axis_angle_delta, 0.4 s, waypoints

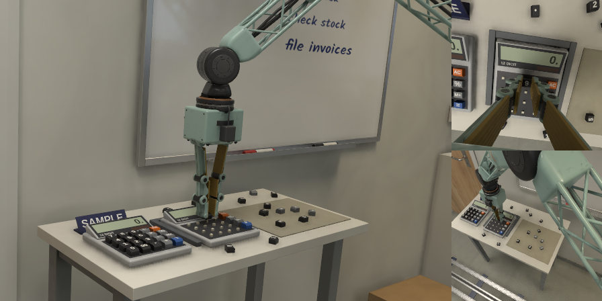R 881 -414 859, 0 1 -100, -100 0 0, 19. Base. Camera 1763 560 1248, -68 -71 -19, -73 68 8

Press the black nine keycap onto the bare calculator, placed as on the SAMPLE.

position: -0.1 0.0 -0.2; rotation: 0.20 0.51 0.84 0.2; gripper: 0.0
base: 0.0 0.0 0.0
